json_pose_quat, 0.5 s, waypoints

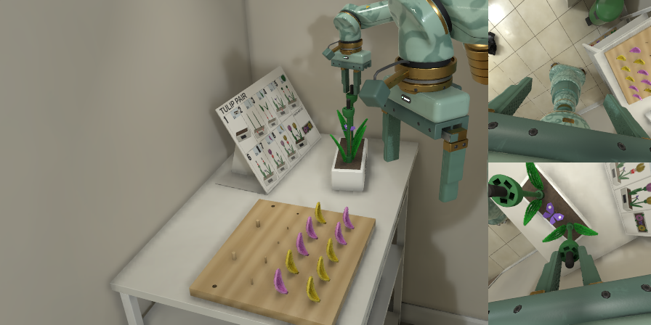R 84 -736 259, -2 0 -100, 43 -90 -1, 27. L 445 64 471, 0 0 -100, 0 -100 0, 110. Base. Camera 826 552 817, -25 -85 -47, -94 33 -10
{"right": {"position": [0.084, -0.736, 0.259], "rotation": [0.004, -0.975, -0.221, 0.010], "gripper": 0.027}, "left": {"position": [0.445, 0.064, 0.471], "rotation": [0.000, -1.000, -0.001, 0.001], "gripper": 0.110}, "base": [0.000, 0.000, 0.000]}

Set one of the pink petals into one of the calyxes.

{"right": {"position": [0.110, -0.708, 0.306], "rotation": [-0.002, -0.973, -0.230, 0.007]}}
